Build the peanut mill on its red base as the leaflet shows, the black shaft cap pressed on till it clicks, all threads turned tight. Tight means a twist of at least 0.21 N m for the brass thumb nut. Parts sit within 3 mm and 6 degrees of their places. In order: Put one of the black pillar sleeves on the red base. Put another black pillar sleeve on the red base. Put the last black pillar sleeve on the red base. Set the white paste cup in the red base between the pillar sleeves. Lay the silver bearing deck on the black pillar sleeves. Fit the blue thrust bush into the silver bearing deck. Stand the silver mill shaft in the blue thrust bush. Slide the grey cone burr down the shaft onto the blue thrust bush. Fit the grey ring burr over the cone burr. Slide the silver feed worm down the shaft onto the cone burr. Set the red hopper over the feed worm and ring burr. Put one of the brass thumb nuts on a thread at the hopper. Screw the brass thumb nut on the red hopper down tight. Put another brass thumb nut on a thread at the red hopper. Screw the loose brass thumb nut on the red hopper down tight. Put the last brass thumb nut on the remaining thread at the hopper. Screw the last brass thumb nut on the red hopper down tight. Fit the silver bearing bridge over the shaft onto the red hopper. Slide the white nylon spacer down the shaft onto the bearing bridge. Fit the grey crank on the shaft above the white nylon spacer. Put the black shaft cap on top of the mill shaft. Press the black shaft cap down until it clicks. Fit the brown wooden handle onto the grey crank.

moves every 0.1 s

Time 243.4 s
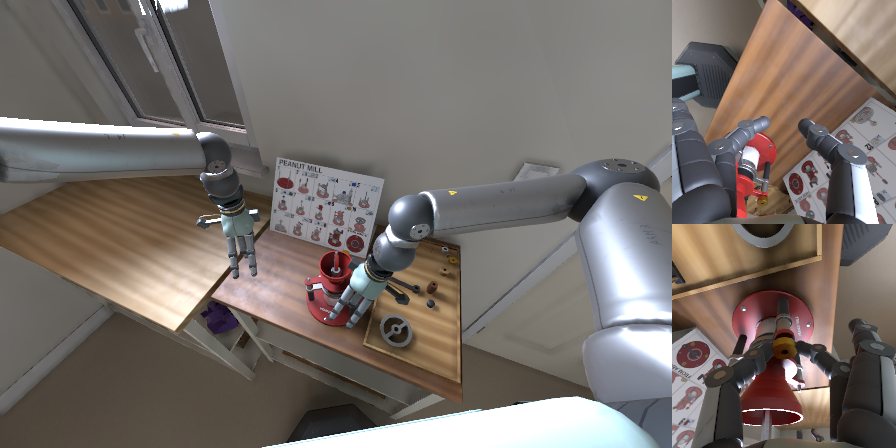C545 R513639323478597514449501414022t500480644i523579645m500520646r477588641e600552318 L435629354500600500483500599033t500526645i523398629m500476647r477398629e398525296

R500500498500519499500
R500500498500519499500r500499500
R500500498499519500500e486494507
R500501498499518500500t500509497m500485495r500499500e486486506
R500501498500511500500t500503499m500495499r500501500
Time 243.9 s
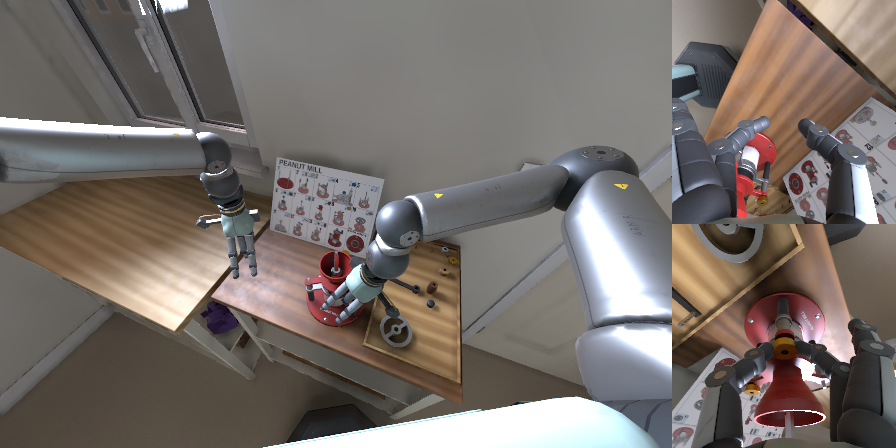C545 R513639323485597520423501436022t500480645i523578645m500520646r477587641e593548321 L435629354500600500483500599033t500526645i523398629m500476647r477398629e398524296

Rt500499500m500501500
Rr500501500
Rt500499500m500501500
R500500498500500500500t500499500
R500499498t500497500m500502500
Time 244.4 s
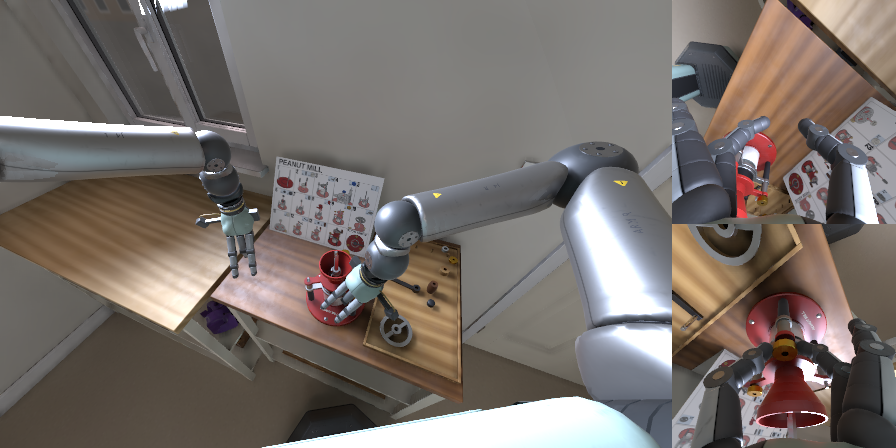C545 R513639323485597521422501437026t500478645i523578645m500522647r477589640e592547321 L435628354500600500483500599033t500526645i523398629m500476647r477398629e398524296

Rt500494500i500508496m500505500r500505497
Rt500494500i500514492r500508494
Rt500496500i500517489m500503500r500507495
Ri500516489
Ri500512491r500510492
